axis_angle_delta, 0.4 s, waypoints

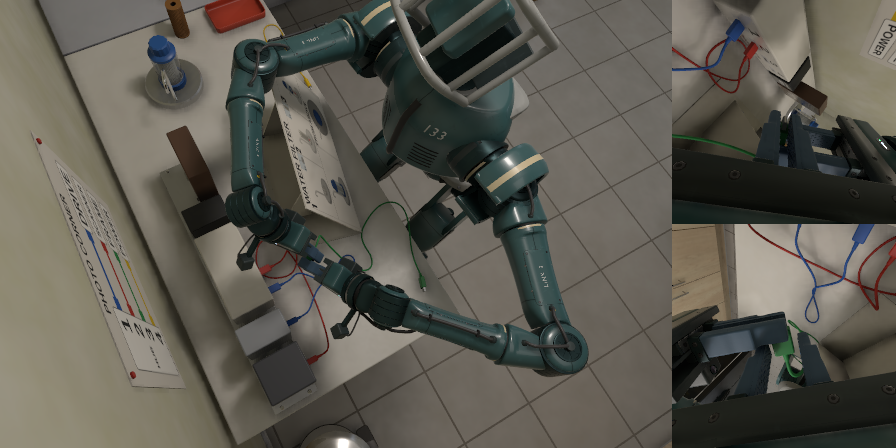R 435 107 213, -36 41 -84, 35 -77 -53, 31. L 453 124 208, 31 -79 -53, 37 -42 83, 10. Base. Camera 595 326 1134, -24 -25 -94, -83 55 7

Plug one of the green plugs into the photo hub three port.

right position: 0.0 0.0 0.0; gripper: 0.0
left gripper: 0.0
